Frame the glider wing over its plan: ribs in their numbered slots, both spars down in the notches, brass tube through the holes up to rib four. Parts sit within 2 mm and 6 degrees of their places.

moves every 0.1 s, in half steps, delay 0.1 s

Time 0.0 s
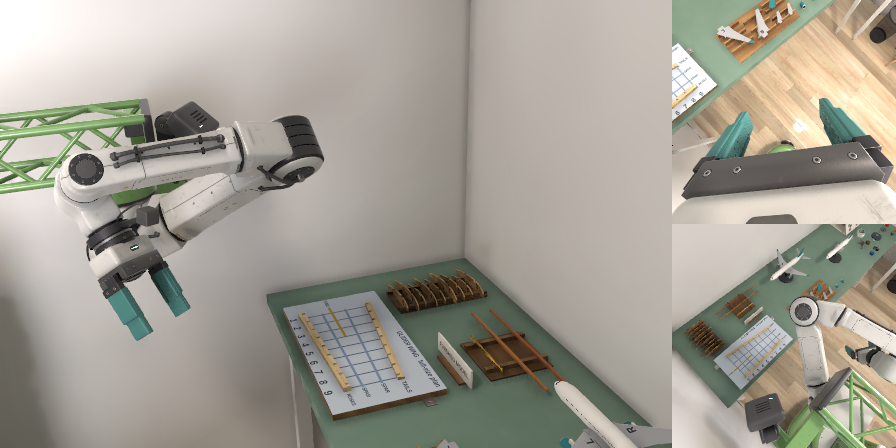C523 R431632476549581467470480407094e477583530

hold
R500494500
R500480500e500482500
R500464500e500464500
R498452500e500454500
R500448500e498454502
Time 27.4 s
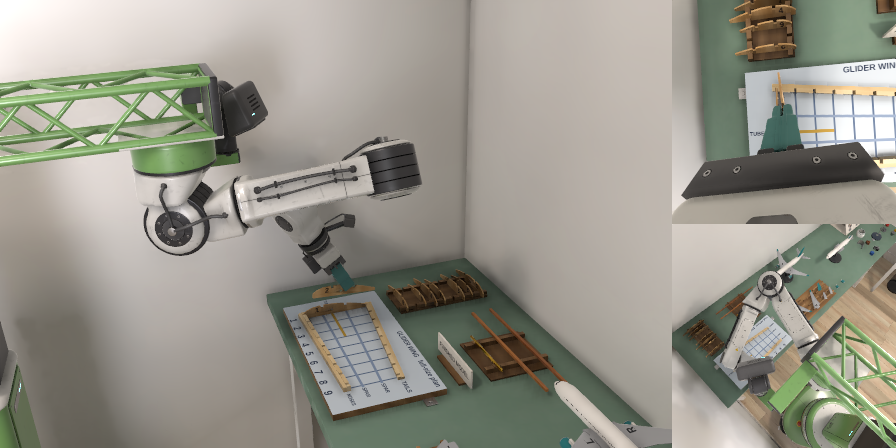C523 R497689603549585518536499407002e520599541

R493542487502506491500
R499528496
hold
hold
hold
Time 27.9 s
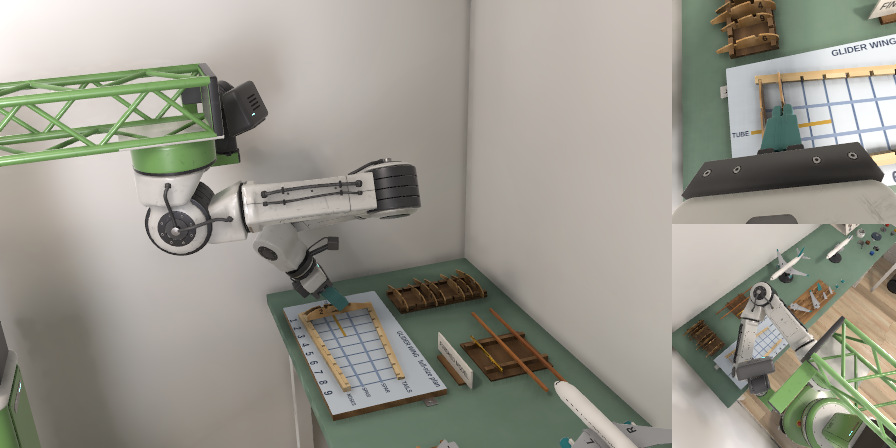C523 R495697598558579517529500404002e520610547

R500500500
R500504500
R500508500
R500510500
R500508500
R498506499
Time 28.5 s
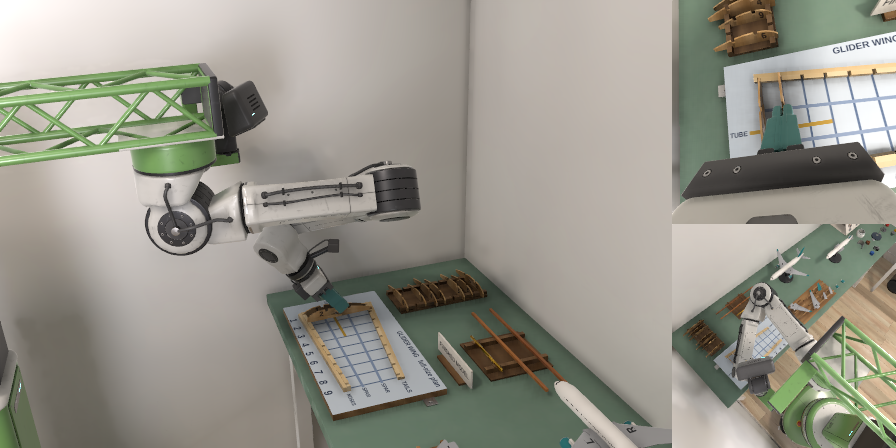C523 R495699598558579517529500404002e520611547

R496504499
R496506499
R498508500500500502500e501500504
R500508500499500504500
R500508498
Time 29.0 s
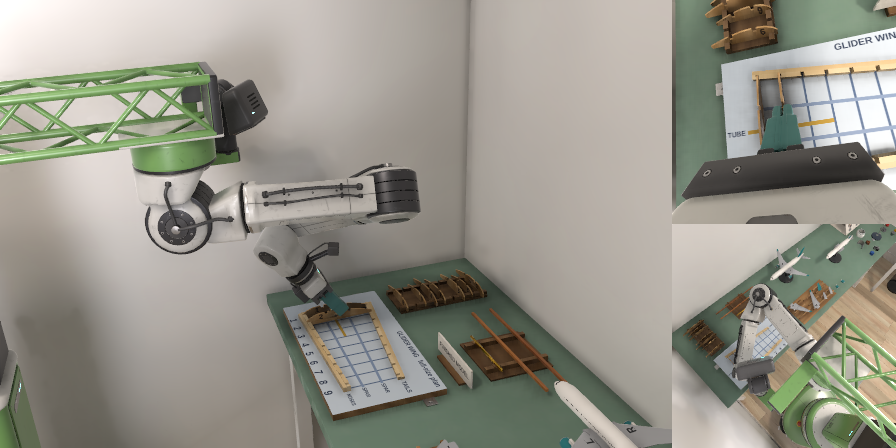C523 R495700598558580517529500404002e520612548

R500508500499500502500
R500504500
R500500500500500500500
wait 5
R500500500500498500511
hold
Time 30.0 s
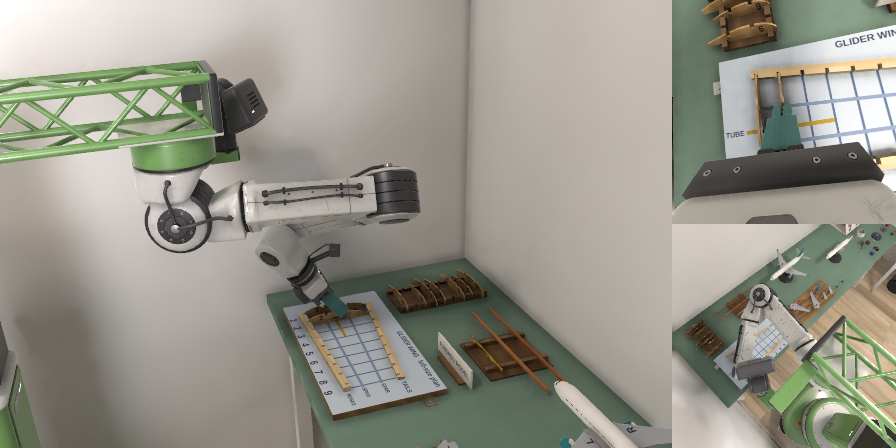C523 R495701598557580517529500404002e520612547

hold
hold
hold
R500498500
R500488500
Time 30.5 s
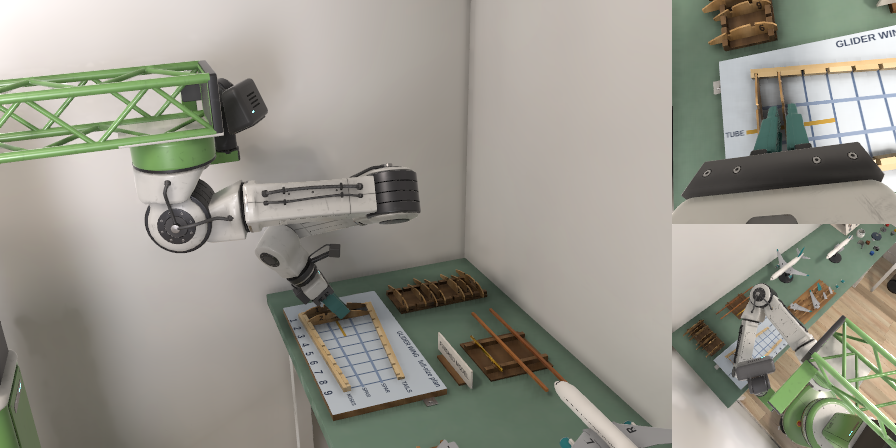C523 R495702598557580517530500404013e520612547

R500468500
R505452513500494500500
R518456541499474502500
R531470569497456505500e495426481
R543488582497444505500e494432477
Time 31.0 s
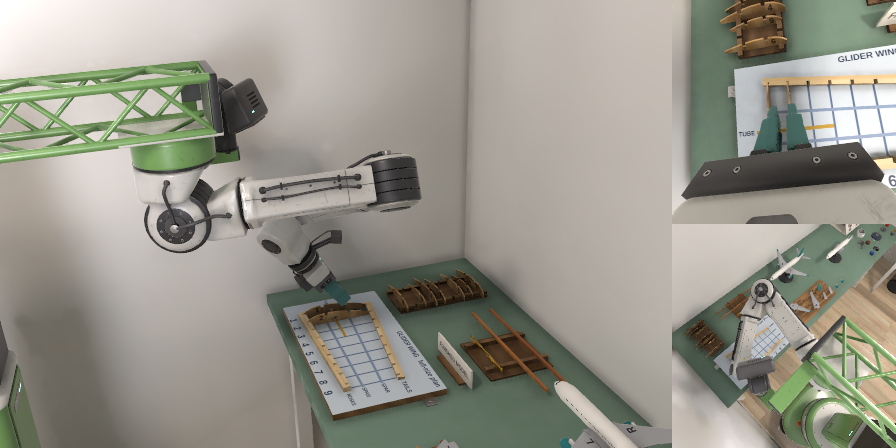C523 R497694602555581521537499407013e520604545

R552500578498436507500e489442474
R563504563497434505500
R569500545497436505500e491458461
R568498527497440505500e489458472
R567496514497446505500e481440507
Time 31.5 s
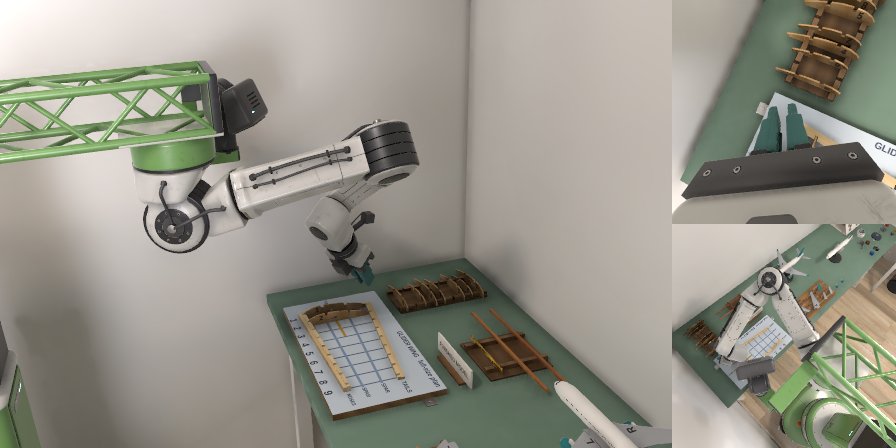C523 R511693620532584543581499441013e518588538

R552494510499458502500e480442529
R538492511502474500500e486464526
R524494506502480500500e498496499
R524496506502482500500e509522471
R526496506501484498500e518550448
